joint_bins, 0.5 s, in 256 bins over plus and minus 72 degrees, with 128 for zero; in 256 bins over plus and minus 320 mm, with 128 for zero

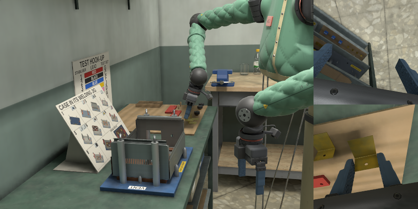R joints 71 74 -121 138 27 -67 107, 426 -363 76, 27 -12 -95, 39 92 0, 39. L joints 85 83 -124 129 62 -61 53, 452 455 102, 0 0 -100, 0 100 0, 110. Torso joints 909. Base. Camera 872 1358 583, -16 -96 -24, -98 18 -4

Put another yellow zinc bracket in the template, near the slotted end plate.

141 111 135 131 145 123 108 1 128 128 128 128 128 128 128 255 128 128 128 128
